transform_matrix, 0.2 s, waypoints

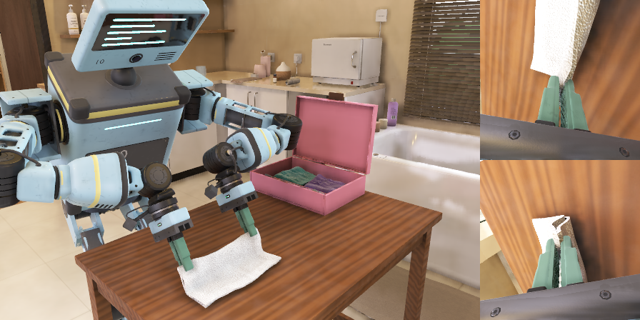R 551 -70 783, 53 5 -85, -84 -8 -53, 5. L 526 138 784, 52 6 -85, -85 -9 -53, 4. Base. Camera 1254 -448 1287, -75 58 -31, 61 79 -3
right matrix: 0.096 -0.843 0.529 0.551 -0.995 -0.084 0.047 -0.070 0.004 -0.532 -0.847 0.783; gripper: 0.005
left matrix: 0.104 -0.846 0.523 0.526 -0.995 -0.087 0.058 0.138 -0.004 -0.526 -0.850 0.784; gripper: 0.004
base: 0.000 0.000 0.000

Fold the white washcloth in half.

right matrix: 0.096 -0.834 0.544 0.534 -0.995 -0.084 0.046 -0.072 0.007 -0.545 -0.838 0.767; gripper: 0.000
left matrix: 0.104 -0.837 0.538 0.508 -0.995 -0.085 0.060 0.136 -0.005 -0.541 -0.841 0.767; gripper: 0.000
